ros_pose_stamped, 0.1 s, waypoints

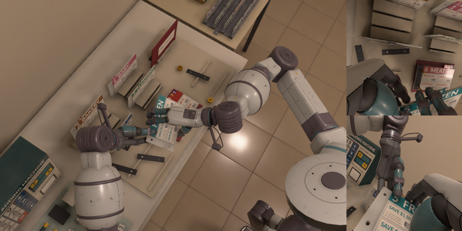R 673 65 191, 36 20 -91, 82 40 42, 105, tips 21 -5 154, 30 121 155, 6 121 155. L 694 128 209, -55 -79 -28, -31 -12 94, 16, tips 21 -40 153, 30 -76 154, 6 -76 154. Base. Camera 413 494 1386, 20 -37 -91, -76 -64 9
right_pose: {position: {x: 0.6732, y: 0.0654, z: 0.1912}, orientation: {x: 0.515, y: 0.830, z: 0.186, w: 0.104}}
right_gripper: {position: 0.1055}
right_thumb: {thumb_x: 0.0211, thumb_y: -0.0048, thumb_z: 0.1536}
right_index: {index_x: 0.0297, index_y: 0.1208, index_z: 0.1546}
right_middle: {middle_x: 0.0059, middle_y: 0.1215, middle_z: 0.1547}
left_pose: {position: {x: 0.6943, y: 0.1277, z: 0.2091}, orientation: {x: 0.737, y: -0.310, z: -0.124, w: 0.587}}
left_gripper: {position: 0.0161}
left_thumb: {thumb_x: 0.0212, thumb_y: -0.0397, thumb_z: 0.1534}
left_index: {index_x: 0.0302, index_y: -0.0760, index_z: 0.1544}
left_middle: {middle_x: 0.0055, middle_y: -0.0764, middle_z: 0.1544}
base: {forward: 0.0000, left: 0.0000, turn_left: 0.000}

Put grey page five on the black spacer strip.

right_pose: {position: {x: 0.6731, y: 0.0653, z: 0.1913}, orientation: {x: 0.515, y: 0.832, z: 0.180, w: 0.099}}
right_gripper: {position: 0.0910}
right_thumb: {thumb_x: 0.0220, thumb_y: 0.0068, thumb_z: 0.1553}
right_index: {index_x: 0.0300, index_y: 0.1107, index_z: 0.1562}
right_middle: {middle_x: 0.0059, middle_y: 0.1209, middle_z: 0.1550}
left_pose: {position: {x: 0.7033, y: 0.1482, z: 0.2191}, orientation: {x: 0.737, y: -0.309, z: -0.122, w: 0.589}}
left_gripper: {position: 0.0155}
left_thumb: {thumb_x: 0.0213, thumb_y: -0.0395, thumb_z: 0.1534}
left_index: {index_x: 0.0302, index_y: -0.0761, index_z: 0.1544}
left_middle: {middle_x: 0.0056, middle_y: -0.0758, middle_z: 0.1544}
base: {forward: 0.0002, left: 0.0002, turn_left: 0.001}
